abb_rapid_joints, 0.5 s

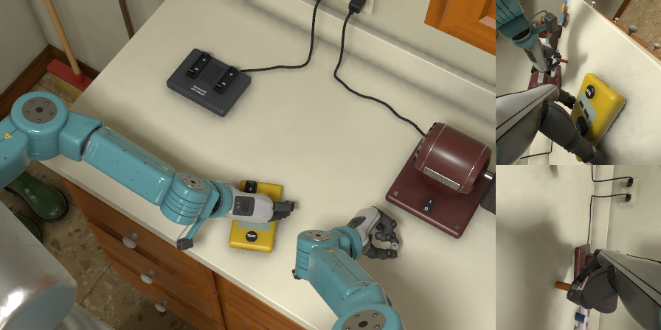R joints -60 138 33 109 26 -61 66, 569 -358 43, 24 -67 -71, 94 34 0, 2, tips 15 33 124, 16 56 125, 6 44 69. L joints 84 5 -97 92 33 -60 27, 512 -100 17, 46 20 -87, -40 92 -1, 96, tips 15 10 124, 21 -104 125, 4 -104 125. Torso joints 311. Camera 38 -444 1308, 37 28 -89, 55 -83 -3
T_ROB_R: MoveAbsJ [-60.0,138.3,33.5,109.3,26.2,-60.6,65.7], vmax, fine, tool0;
T_ROB_R: g_MoveTo 2.2;
T_ROB_R: Set_thumb [15.1,32.9,124.0];
T_ROB_R: Set_index [16.0,56.3,125.5];
T_ROB_R: Set_middle [6.4,43.9,68.7];
T_ROB_L: MoveAbsJ [83.6,4.7,-96.9,91.5,32.7,-60.3,26.9], vmax, fine, tool0;
T_ROB_L: g_MoveTo 96.0;
T_ROB_L: Set_thumb [15.4,9.9,123.7];
T_ROB_L: Set_index [21.2,-104.2,124.8];
T_ROB_L: Set_middle [4.1,-103.7,125.3];
Set_torso [310.9];

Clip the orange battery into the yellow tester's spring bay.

T_ROB_R: MoveAbsJ [-55.6,137.2,33.5,111.2,29.5,-60.2,62.9], vmax, fine, tool0;
T_ROB_R: g_MoveTo 0.0;
T_ROB_R: Set_thumb [17.0,46.8,119.7];
T_ROB_R: Set_index [18.2,42.3,120.3];
T_ROB_R: Set_middle [6.5,44.0,63.4];
T_ROB_L: g_MoveTo 87.8;
T_ROB_L: Set_thumb [15.4,2.9,124.7];
T_ROB_L: Set_index [21.1,-104.1,125.4];
T_ROB_L: Set_middle [4.1,-96.4,125.2];
